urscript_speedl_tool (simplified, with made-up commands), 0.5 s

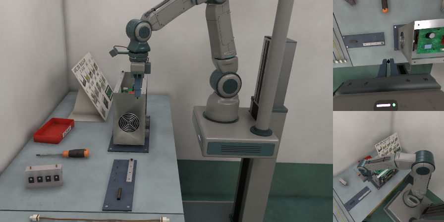R -86 362 1052, 0 100 1, -4 -1 100, 8. Base. Camera 639, 2 38 93, 100 -6 0

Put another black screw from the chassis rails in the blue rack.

speedl(in_tool([0.032, -0.121, 0.062, 0.00, 0.00, 0.00]), a=5)
rq_move(238)
set_base([0.000, 0.000, 0.000])
